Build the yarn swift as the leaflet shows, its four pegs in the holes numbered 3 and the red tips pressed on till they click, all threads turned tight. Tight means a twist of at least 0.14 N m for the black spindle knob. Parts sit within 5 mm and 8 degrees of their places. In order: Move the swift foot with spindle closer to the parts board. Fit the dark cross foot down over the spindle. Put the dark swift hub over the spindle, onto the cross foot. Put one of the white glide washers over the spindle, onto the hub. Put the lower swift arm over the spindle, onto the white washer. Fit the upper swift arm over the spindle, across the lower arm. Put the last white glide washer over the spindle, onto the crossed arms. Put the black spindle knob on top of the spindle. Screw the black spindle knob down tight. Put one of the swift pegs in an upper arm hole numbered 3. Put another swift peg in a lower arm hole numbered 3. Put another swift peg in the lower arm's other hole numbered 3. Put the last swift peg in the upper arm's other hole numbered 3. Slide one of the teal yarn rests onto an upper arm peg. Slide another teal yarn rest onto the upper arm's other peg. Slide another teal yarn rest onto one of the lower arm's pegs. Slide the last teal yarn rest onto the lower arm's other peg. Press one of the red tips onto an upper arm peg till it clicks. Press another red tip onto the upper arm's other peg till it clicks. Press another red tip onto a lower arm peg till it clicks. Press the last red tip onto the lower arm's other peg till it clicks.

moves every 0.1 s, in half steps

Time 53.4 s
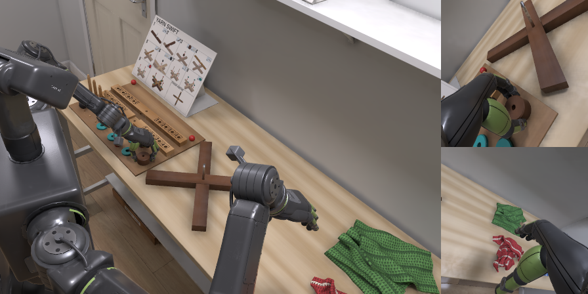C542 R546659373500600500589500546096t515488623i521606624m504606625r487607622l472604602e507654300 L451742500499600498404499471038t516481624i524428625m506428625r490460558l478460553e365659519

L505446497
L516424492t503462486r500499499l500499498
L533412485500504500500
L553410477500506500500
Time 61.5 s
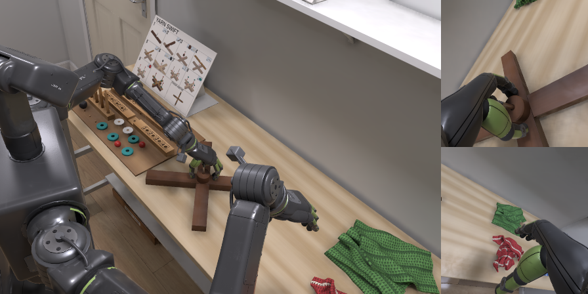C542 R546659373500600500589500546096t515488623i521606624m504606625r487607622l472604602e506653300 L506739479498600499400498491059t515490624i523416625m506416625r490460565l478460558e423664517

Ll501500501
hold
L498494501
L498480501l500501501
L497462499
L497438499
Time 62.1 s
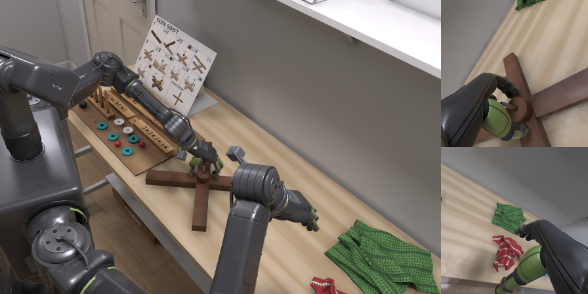C542 R546659373500600500589500546096t515488623i521606624m504606625r487607622l472604602e506653300 L506735479498600499400498491059t515490624i523416625m506416625r490460566l479461559e422662517

L495420503t500495500i500505500m500505500
L481422516499494498500e471458513
L459440530500488500500t500495500m500505500
L437470549500480500500t501491499i500504499m500504499r500500499l501500499
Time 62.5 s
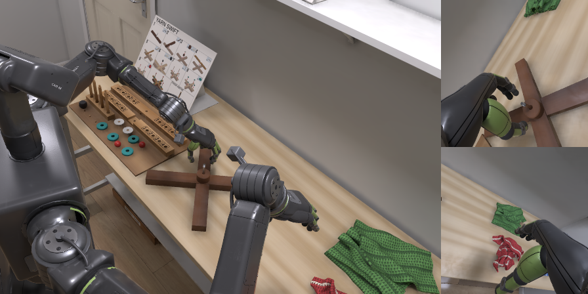C542 R546659372500600500589500546096t515488623i521606624m504606625r487607622l472604602e506653300 L502720482499600499401498486050t515486624i523421625m506421625r490460566l478461560e416654520

L423498562500476500500t500499500i500501500m500501500r500500501l501500500
L417514567500474500500t500490499i500506500m500505499r500500499l500499499
L417516567500474500500t499503501i500499501m500499501r500500501l500500501
L418514567500474500500
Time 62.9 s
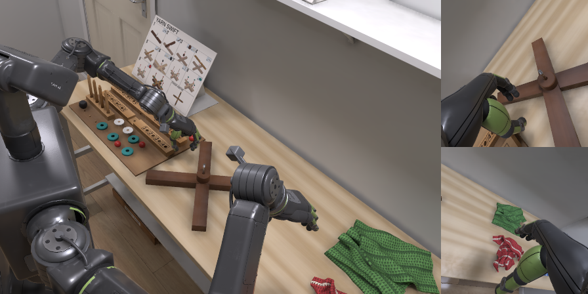C542 R546659373500600500589500546096t515488623i521606624m504606625r487607622l472604602e506653300 L487721494499600498405499470041t515480624i523424625m506424625r490460566l479461559e396656523

L418514565500474500500
L416514566500474500500m500499500
L416512566501476502500
L416512566501474502500
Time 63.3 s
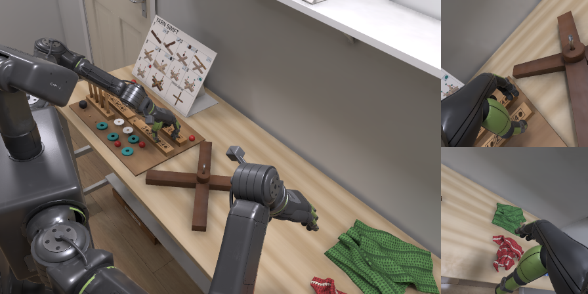C542 R546659373500600500589500546096t515488623i521606624m504606625r487607622l472604602e506653300 L467724510500600498413499450048t514484625i523422626m506422626r490460566l479461560e376657522

L418512565502474499500
L418514565502474499500
L416514566500474500500
L416514566500474500500
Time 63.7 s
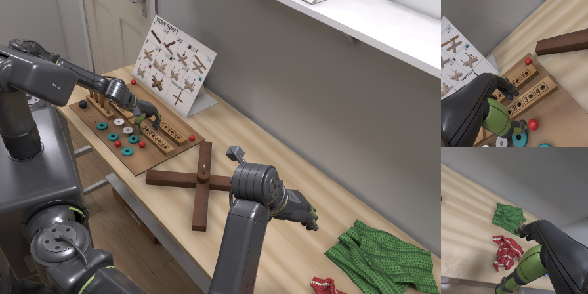C542 R545659373500600500589500546096t515488623i521606624m504606625r487607622l472604602e506653300 L450728524501600498425500434048t514484625i523422626m506422625r490460566l479461560e358656516

Re502500499 L419512562500474500500e438502467
L423510558501476502500e450502468
L433508551500480500500e458500471
L451506538500484500500e471500480
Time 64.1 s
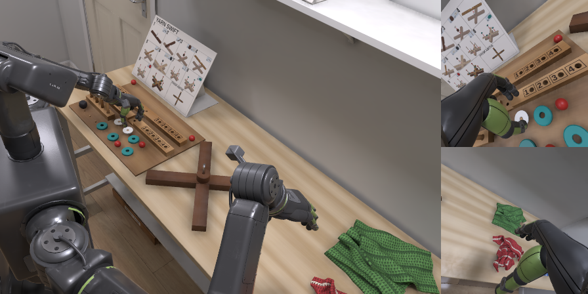C542 R545659373500600500589500546096t515488623i521606624m504606625r487607622l472604602e506653300 L434730537501600498438499422048t514484625i523422626m506422625r490460566l479461560e347656509

L467506524500490500500
L484502512
hold
hold
hold
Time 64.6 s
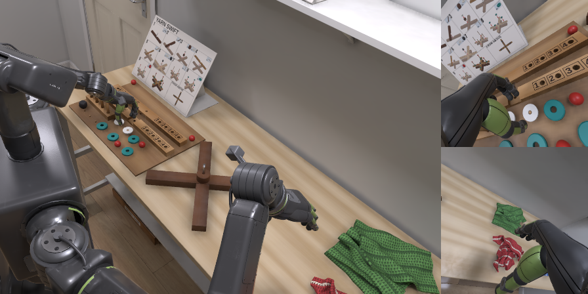C542 R545659373500600500589500546096t515488623i521606624m504606625r487607622l472604602e506653300 L430732541501600498441499419048t514484625i523422626m506422625r490460566l479461560e344656508

hold
hold
L501496497
hold
L501498497
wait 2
